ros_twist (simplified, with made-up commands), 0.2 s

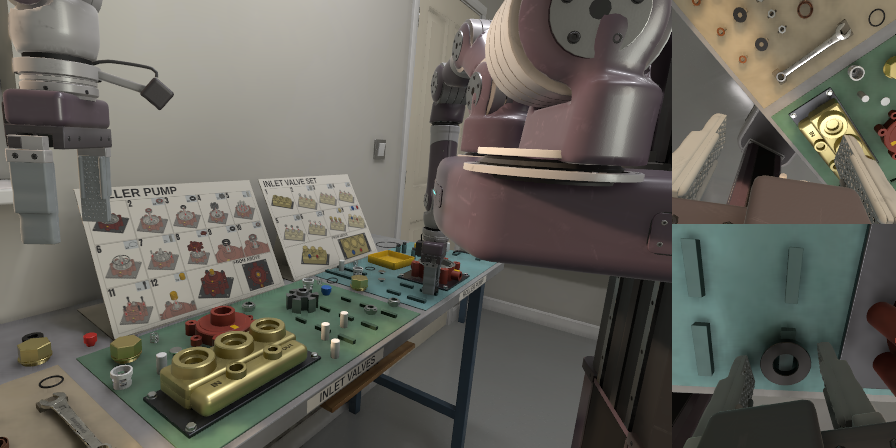R 155 -472 23, 0 -1 -100, -13 -99 1, 56. L 506 237 286, 0 0 -100, 36 -93 0, 94. Base. Camera 138 557 378, 26 -95 -20, -96 -27 5

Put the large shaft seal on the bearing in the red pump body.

right_twist: {linear: {x: -0.002, y: 0.001, z: -0.001}, angular: {x: 0.01, y: 0.01, z: 0.00}}
right_gripper: {position: 0.053}
left_twist: {linear: {x: 0.000, y: 0.000, z: 0.000}, angular: {x: 0.00, y: 0.00, z: 0.00}}
left_gripper: {position: 0.094}
cmd_vel: {linear: {x: 0.000, y: 0.000}, angular: {z: 0.00}}
